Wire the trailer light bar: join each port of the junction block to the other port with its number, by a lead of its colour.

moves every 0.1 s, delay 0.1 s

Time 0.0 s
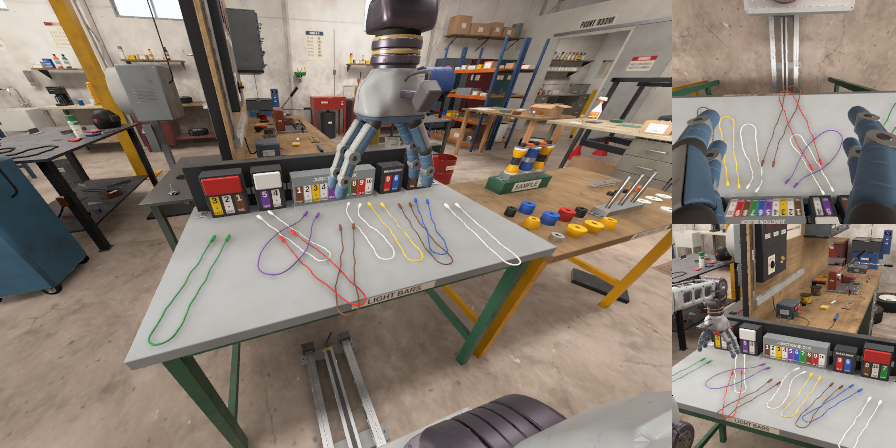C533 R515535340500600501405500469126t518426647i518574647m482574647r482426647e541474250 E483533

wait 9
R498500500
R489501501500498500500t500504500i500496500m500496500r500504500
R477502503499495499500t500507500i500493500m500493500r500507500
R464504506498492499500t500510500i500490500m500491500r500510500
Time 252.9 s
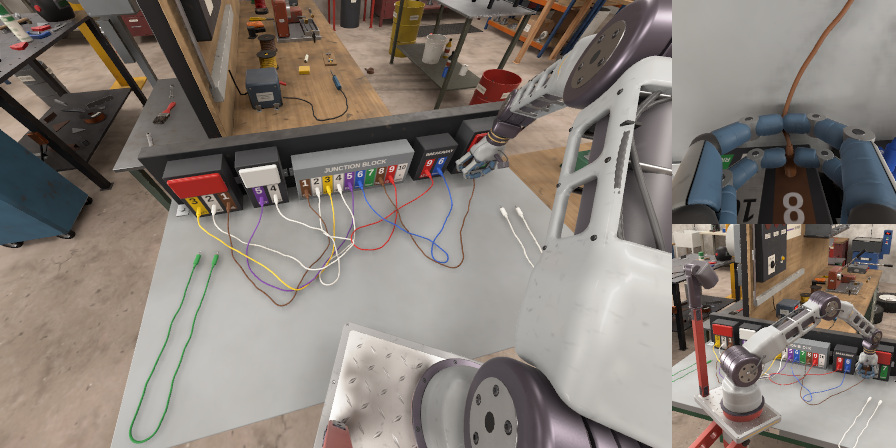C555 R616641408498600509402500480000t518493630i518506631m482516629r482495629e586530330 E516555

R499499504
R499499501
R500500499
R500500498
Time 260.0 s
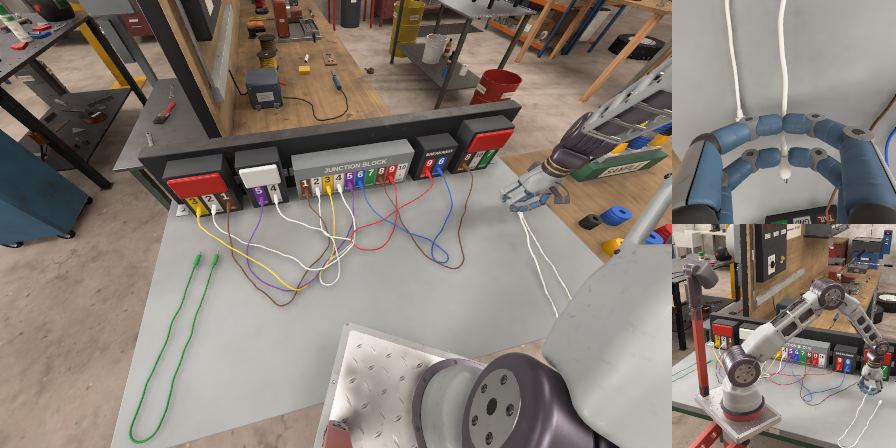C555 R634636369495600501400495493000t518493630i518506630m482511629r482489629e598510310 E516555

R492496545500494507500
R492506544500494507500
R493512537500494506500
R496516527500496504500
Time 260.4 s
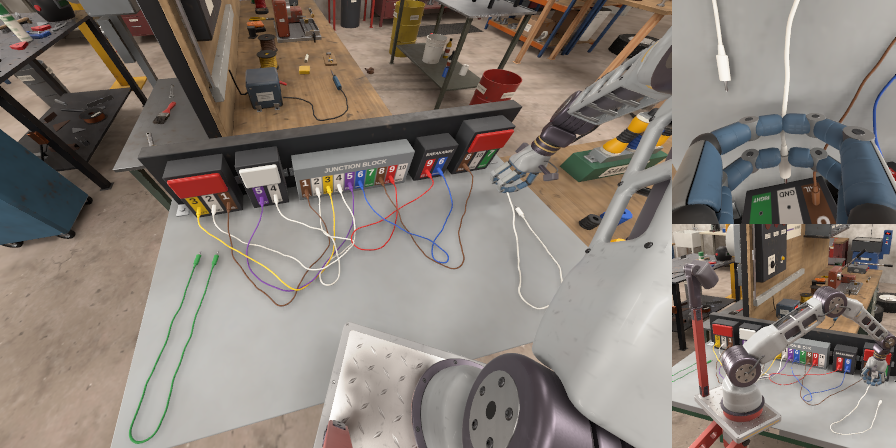C555 R630636388485599499403485483000t518493630i518506630m482511629r482489629e598524320 E516555

R497516517500497502500
R498513509
R499507503501500501500
hold
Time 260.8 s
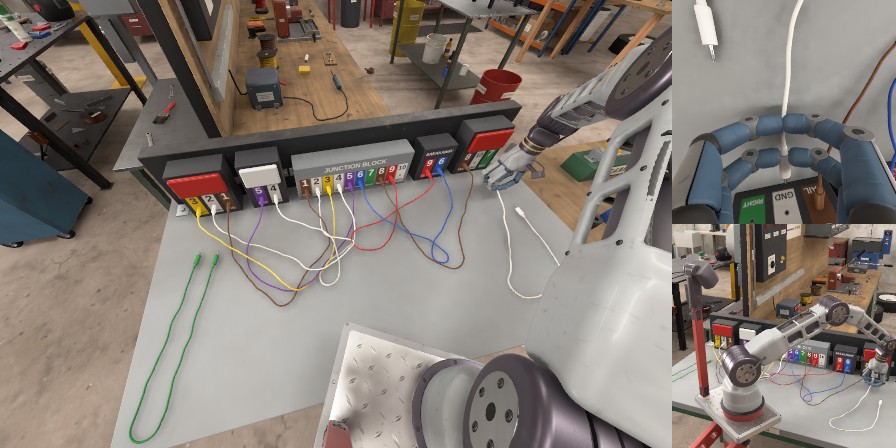C555 R629641392483598499403483481000t518493630i518506630m482511629r482489629e599531324 E516555

R501500500
hold
hold
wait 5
R498500509499499500500
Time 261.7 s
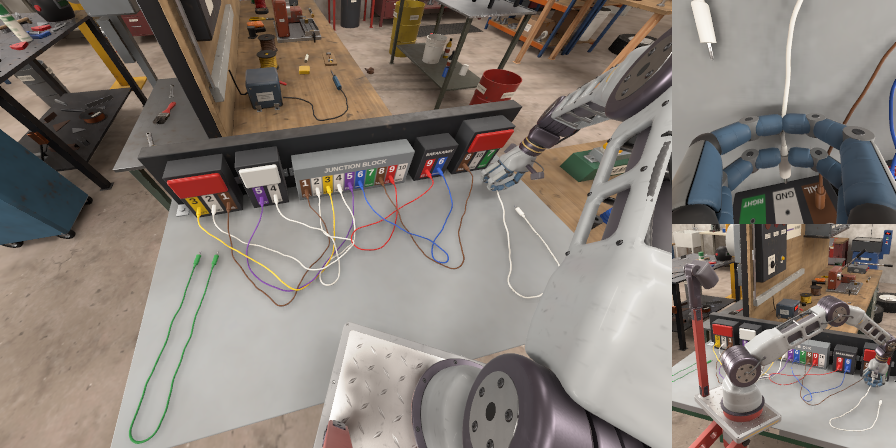C555 R629641393482598499403483481000t518493630i518506630m482511629r482489629e599531324 E516555

R496499519
R495500525
R495499524499500499500
R495501521
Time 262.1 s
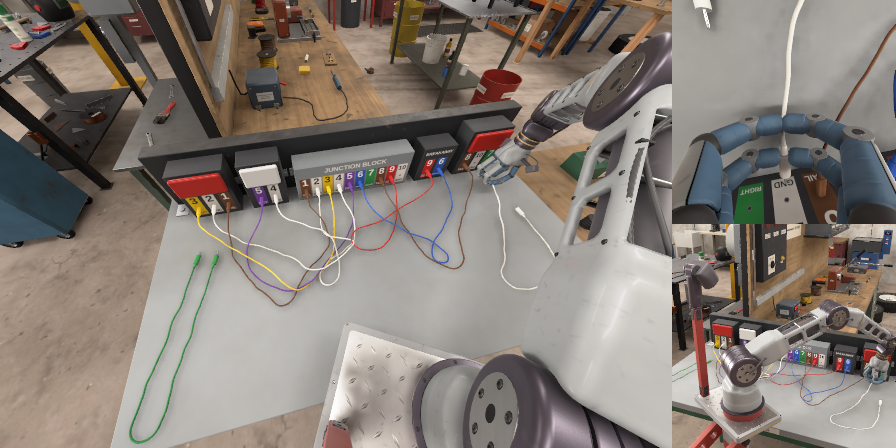C555 R628641401483599498404483480000t518493630i518506630m482511629r482489629e597539328 E516555

R496500516
R498500511
R499500507
R499500506
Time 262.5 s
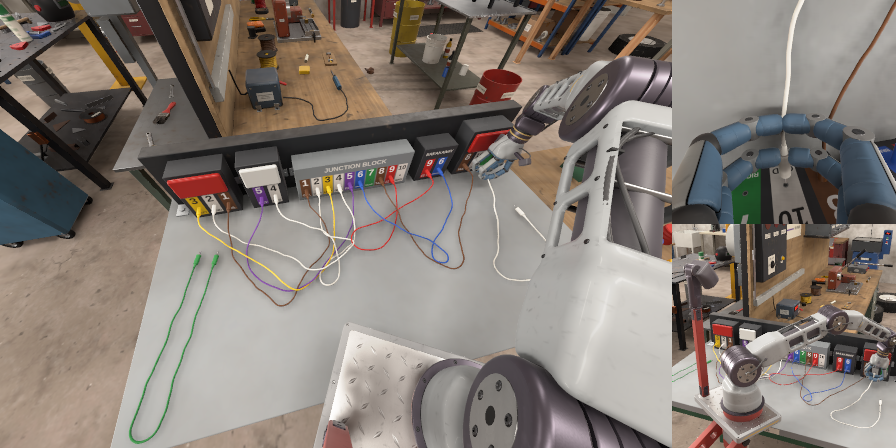C555 R626641406483599497403483480000t518493630i518506630m482511629r482489629e596544330 E516555

R499500505
R499500505
R499500504
R499500504
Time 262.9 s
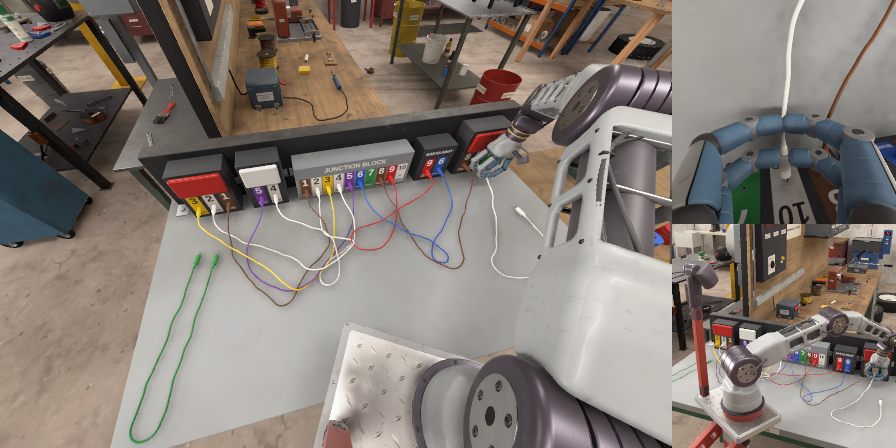C555 R626641408483599497403483480000t518493630i518506630m482511629r482489629e596546331 E516555

hold
hold
hold
R500500503502500501500
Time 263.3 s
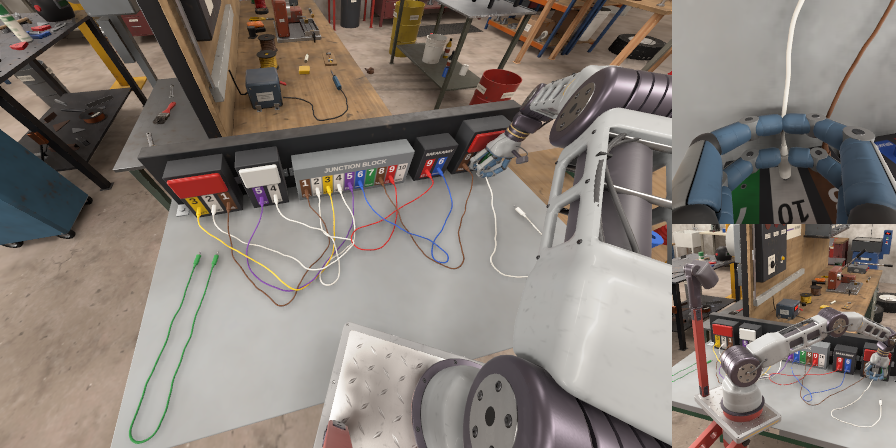C555 R626641408483599497403483480000t518493630i518506630m482511629r482489629e596547331 E516555

R499500506503500501500
R499499507504501501500
R498499508504501500500m500474480
R499499508504501500500
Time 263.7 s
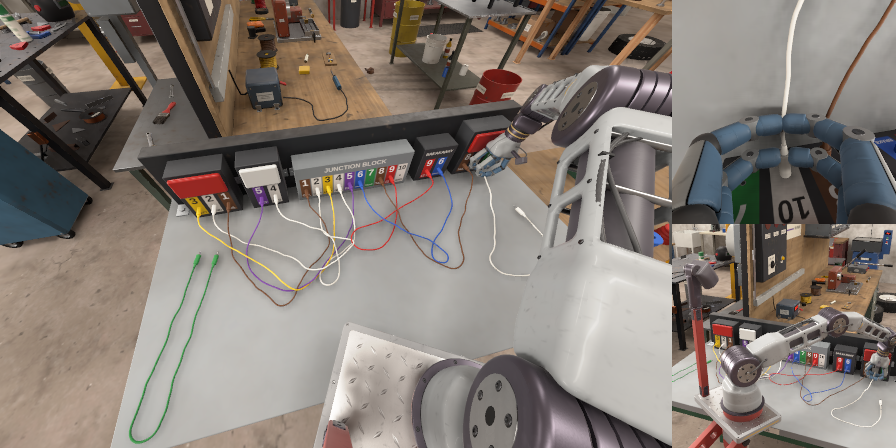C555 R626641410482598501404482480000t518493630i518506630m482511629r482489629e596546331 E516555

R498499508504500501500
hold
hold
R499498504
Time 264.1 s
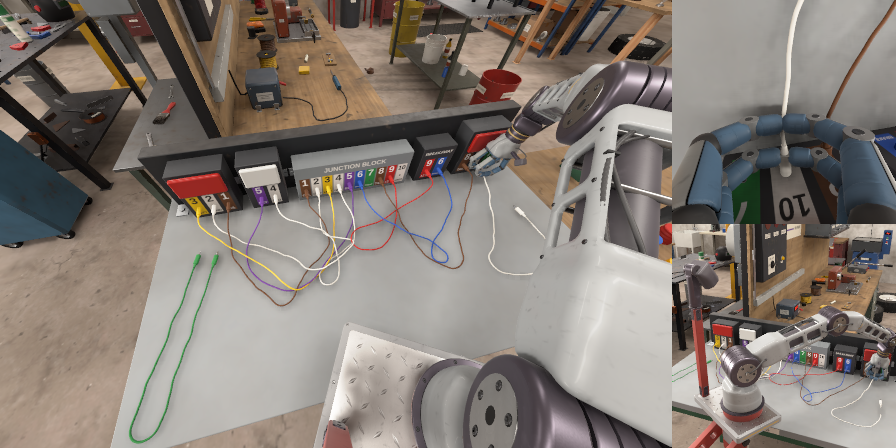C555 R626641410481598505404482479000t518493630i518506630m482511629r482490629e597545331 E516555

R499498501
R500499499
R500499498
hold
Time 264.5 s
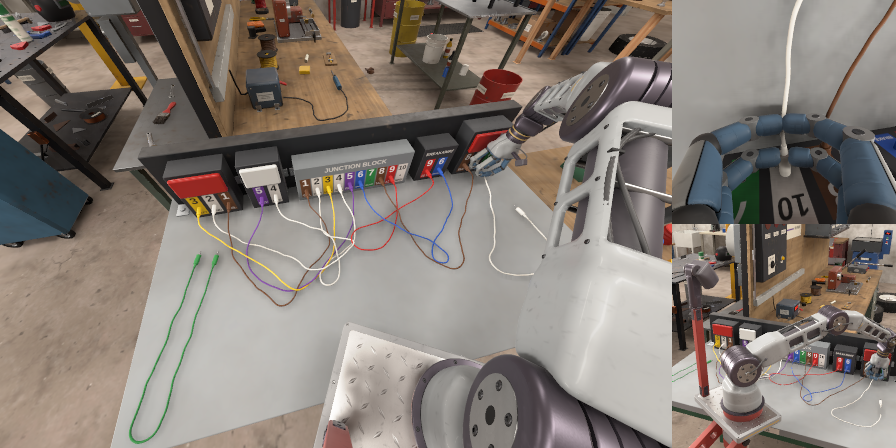C555 R626641410481598505404483479000t518493630i518506630m482511629r482489629e597543330 E516555

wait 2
Rt500516487i500475480m500476482r500524482
R500499500t500505494i500489491m500488492r500513492
Rt500493499i500507499m500503499r500497499
R500498500t501488501i500514501m500508501r500492501
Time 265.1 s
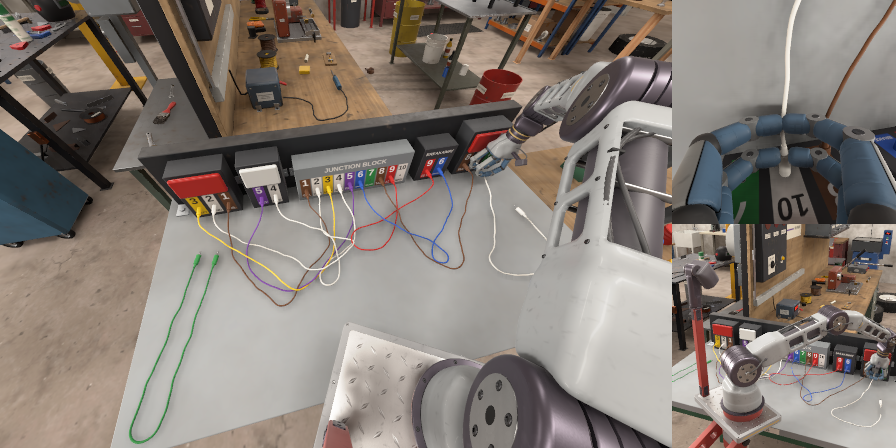C555 R626641410481598505404483480000t518492630i518505630m482511630r482489630e597543330 E516555

R501495499t501488501i500516501m500509501r500490501
R502492498t500493501i500511501
R504490496t500498500i500504500r500497500
R505488494t500501500i500500501m500501500
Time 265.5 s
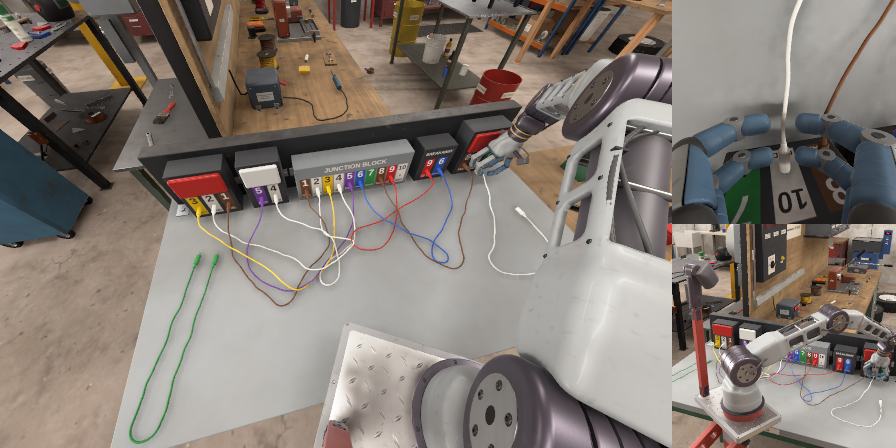C555 R626639409481598505404483479024t519480630i518520630m482519630r482480630e597542329 E516555

R507487489i500499500r500501500
R509486485i500499500m500499500
R512489480499500498500
R515491476499499496500
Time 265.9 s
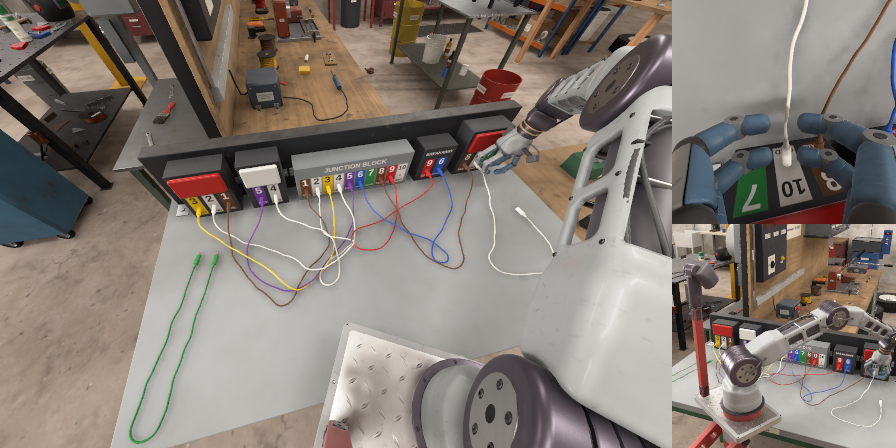C555 R629633404481598505404483479023t519481630i518520631m482520630r482480630e598534325 E516555

R516495471499498495500
R518498467499498494500
R520502464499498494500
R521504462499498493500
